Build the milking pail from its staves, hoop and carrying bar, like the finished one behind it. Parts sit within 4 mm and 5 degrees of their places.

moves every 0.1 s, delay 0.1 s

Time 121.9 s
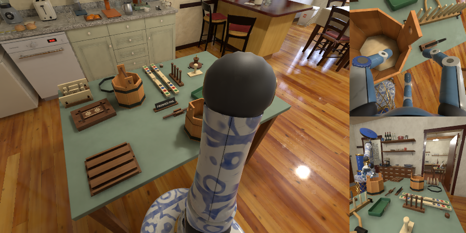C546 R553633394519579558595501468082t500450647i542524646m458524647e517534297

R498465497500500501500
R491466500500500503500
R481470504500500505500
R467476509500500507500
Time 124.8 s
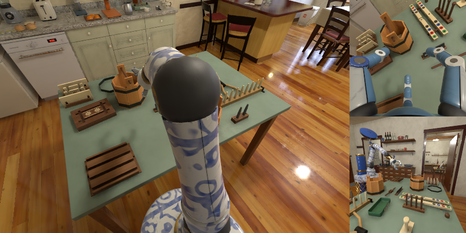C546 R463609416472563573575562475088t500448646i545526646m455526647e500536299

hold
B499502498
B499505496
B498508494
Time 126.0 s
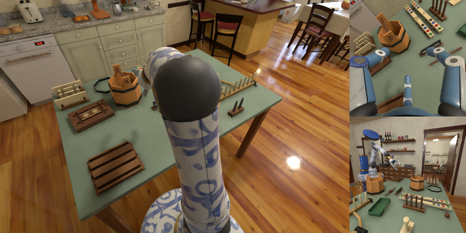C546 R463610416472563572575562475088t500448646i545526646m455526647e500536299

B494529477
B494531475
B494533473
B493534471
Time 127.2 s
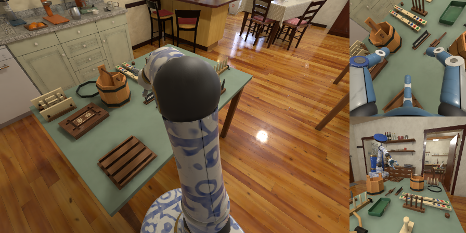C546 R463609416472563573575562475088t500448646i545526646m455526647e501536300

B491548461
B491550460
B490551459
B490551458
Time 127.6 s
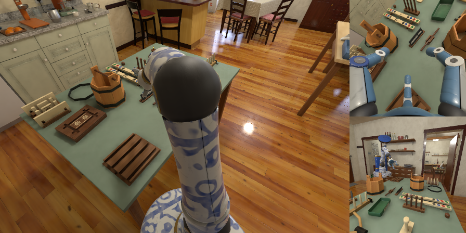C546 R463610416472563572575562475088t500448646i545526646m455526647e501536299

B490551458
B490552458
B490553457
B490553457
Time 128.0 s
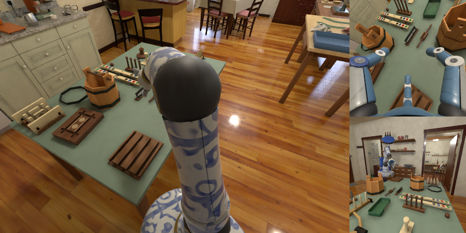C546 R463609416472563573575562475088t500448646i545526646m455526647e500536300

B490553457
B490553457
B490553457
B490553457
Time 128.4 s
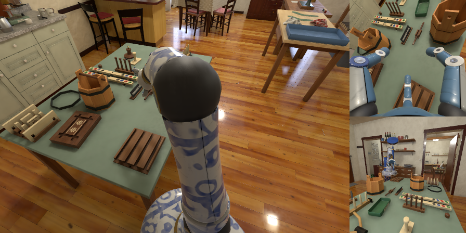C546 R463609416472563573575562475088t500448646i545526646m455526647e502536301

B490552457
B490552457
B490551458
B490551459
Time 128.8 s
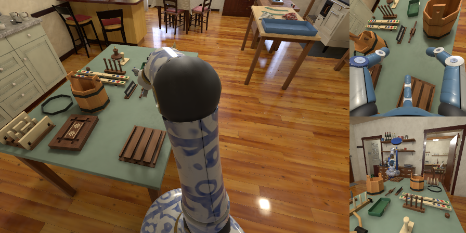C546 R463609416472563573575562475088t500448646i545526646m455526647e500536299

B490550460
B491549460
B491548461
B491547462
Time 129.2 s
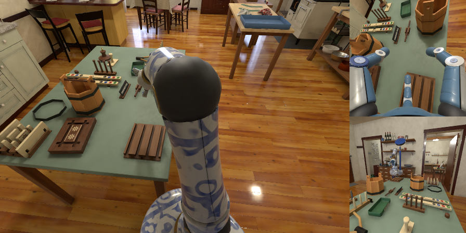C546 R463610416472563572575562475088t500448646i545526646m455526647e500536299

B491546463
B491544464
B492543465
B492541466
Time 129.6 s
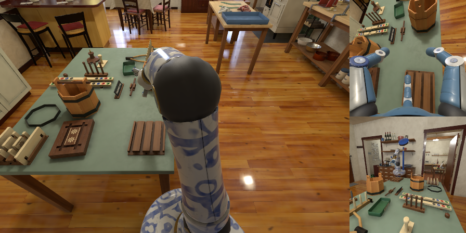C546 R463609416472563573575562475088t500448646i545526646m455526647e500536300

B492540467
B492538469
B493536471
B493534473
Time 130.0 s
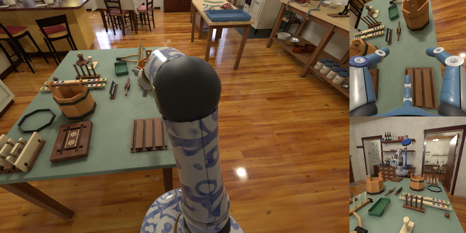C546 R463609416472563573575562475088t500448646i545526646m455526647e502536301

B493532474
B494530475
B494528477
B495526479
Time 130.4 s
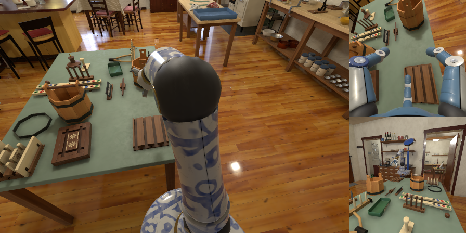C546 R463610416472563572575562475088t500448646i545526646m455526647e501536299

B495523481
B495521483
B496519485
B497517486
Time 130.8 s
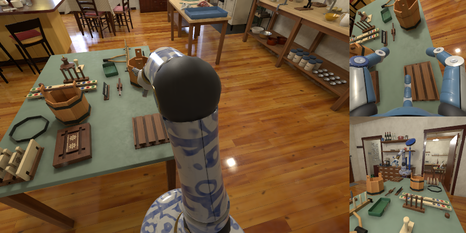C546 R463609416472563573575562475088t500448646i545526646m455526647e500536300

B497514488
B497511490
B498509493
B498507495
